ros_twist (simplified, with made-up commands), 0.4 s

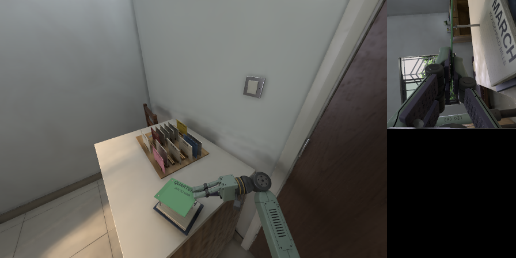R 542 63 96, -33 94 -8, -3 -10 -99, 1. Base. Camera 245 18 552, 85 17 -50, 20 -98 0

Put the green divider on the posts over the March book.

twist: {linear: {x: 0.001, y: -0.001, z: -0.046}, angular: {x: -0.02, y: 0.02, z: 0.00}}
gripper: {position: 0.000}
cmd_vel: {linear: {x: 0.000, y: 0.000}, angular: {z: 0.000}}
